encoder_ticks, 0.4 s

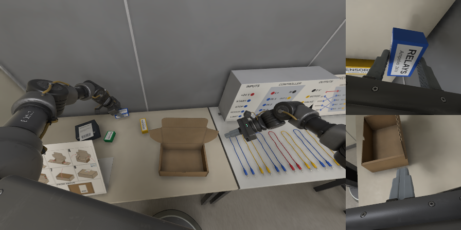R joints 70 33 -87 63 -61 37 19, 568 -171 954, -18 75 -64, 97 23 0, 0. L joints 77 43 -120 47 -31 21 -129, 656 514 872, 33 -15 -93, 82 53 21, 52. Torso joints 850. Base. Camera 127 18 1544, 65 16 -74, 23 -97 0
2850,2420,1057,2764,1357,2472,2267,0,2929,2537,678,2580,1692,2287,575,52,850,0,0,2048

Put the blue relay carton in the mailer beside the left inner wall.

2849,2424,1062,2775,1357,2466,2271,0,2928,2613,756,2755,1653,2153,596,44,849,0,0,2048
